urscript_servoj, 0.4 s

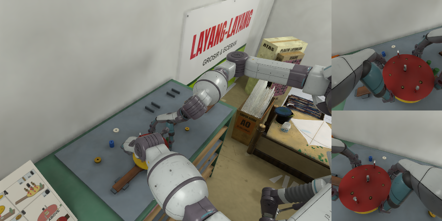R joints 109 20 -94 100 44 -78 114, 760 133 919, 6 31 -95, 94 -35 -6, 102, tips 17 -4 153, 31 122 154, 9 115 154. L joints 100 60 -80 97 76 -48 36, 795 273 922, -9 -29 -95, -99 15 5, 103, tips 17 3 153, 32 -124 154, 9 -116 155. Torso joints 442. Base. Camera 499 808 1677, 27 -73 -63, -92 -39 7
servoj([1.9012, 0.3486, -1.6433, 1.7511, 0.7654, -1.3662, 1.9869]) # right
rq_move(36) # right
set_thumb([0.017, -0.004, 0.153]) # right
set_index([0.031, 0.122, 0.154]) # right
set_middle([0.009, 0.115, 0.154]) # right
servoj([1.7382, 1.0501, -1.3970, 1.6993, 1.3329, -0.8446, 0.6293]) # left
rq_move(35) # left
set_thumb([0.017, 0.003, 0.153]) # left
set_index([0.032, -0.124, 0.154]) # left
set_middle([0.009, -0.116, 0.155]) # left
set_torso([0.442])
set_base([0.000, 0.000, 0.0000])

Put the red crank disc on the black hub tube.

servoj([1.9000, 0.3515, -1.6419, 1.7552, 0.7611, -1.3679, 1.9909]) # right
set_thumb([0.018, -0.005, 0.152]) # right
set_index([0.031, 0.123, 0.154]) # right
servoj([1.7356, 1.0501, -1.3947, 1.6961, 1.3455, -0.8426, 0.6183]) # left
rq_move(36) # left
set_index([0.032, -0.125, 0.154]) # left
set_middle([0.009, -0.115, 0.155]) # left
set_base([0.000, 0.000, -0.0001])
